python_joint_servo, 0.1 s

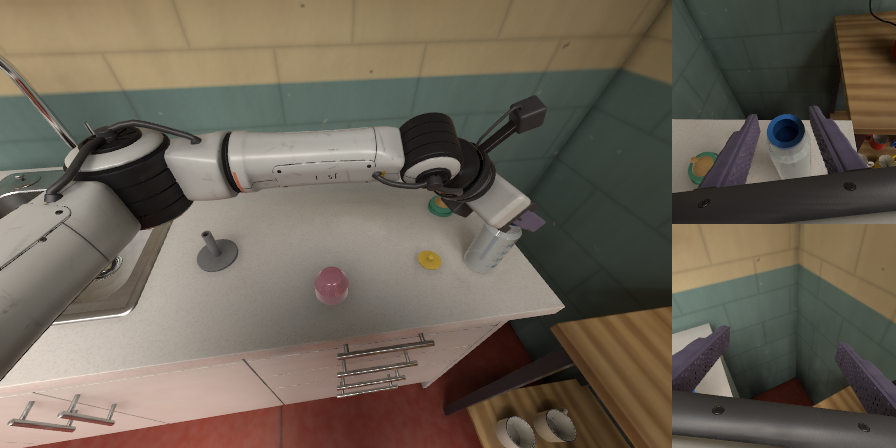R joints 101 122 -31 124 -80 87 34, 268 -528 431, 87 -29 -40, -38 -91 -17, 128. L joints 88 -3 -87 85 -114 40 26, 459 -296 153, 27 -79 -56, -95 -32 0, 60. Torso joints 378. Base. Camera 150 1 438, 69 1 -73, 1 -100 0
right.servo_j([1.761, 2.125, -0.546, 2.160, -1.401, 1.524, 0.588])
right.gripper.move(0.128)
left.servo_j([1.539, -0.052, -1.521, 1.481, -1.981, 0.695, 0.450])
left.gripper.move(0.060)
torso.move(0.378)
base.move(0.000, 0.000, 0.000)

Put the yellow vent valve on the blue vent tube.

left.servo_j([1.553, -0.049, -1.508, 1.485, -1.964, 0.708, 0.444])
